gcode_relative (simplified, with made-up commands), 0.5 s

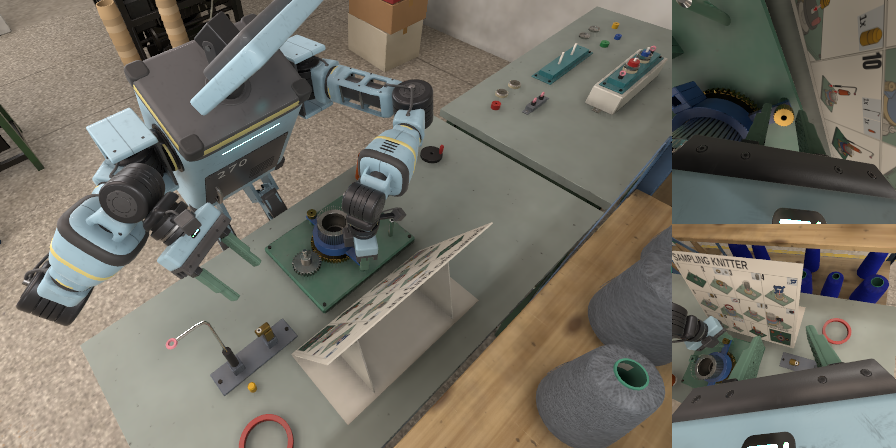R 531 -244 1176, 63 31 -71, 44 -90 0, 60. L 516 48 916, -1 1 -100, 82 -57 -1, 34. Base. Camera 911 -336 1750, -49 38 -78, 66 75 -4

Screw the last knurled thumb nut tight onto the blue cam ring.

T2 G91 G1 X0.0 Y0.2 Z-0.4 A0.0 B0.0 C17.6 S34.3
